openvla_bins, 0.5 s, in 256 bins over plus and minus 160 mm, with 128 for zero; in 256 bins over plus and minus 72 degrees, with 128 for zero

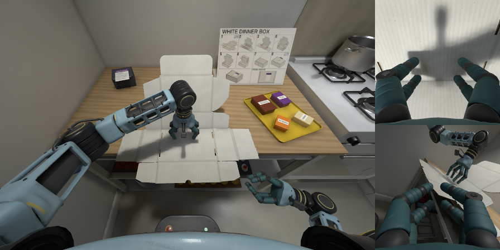R 233 210 496, -95 -28 15, 29 -96 2, 11, tips 19 -15 131, 19 13 131, -19 13 131, -19 -13 131. L -13 38 600, 0 60 80, -100 0 0, 66, tips 19 43 131, 19 -40 132, -19 -39 131, -19 39 131. Base. Head 0 52. Camera 1373, 0 -61 -79

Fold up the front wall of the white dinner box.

54 127 161 154 104 142 28 128 128 128 128 128 128 128 127 129 128 128 128 128 137 140 128 128 128 171 128 129 128 128 126 128 128 126 128 128 129 128 128 128 128 128 128
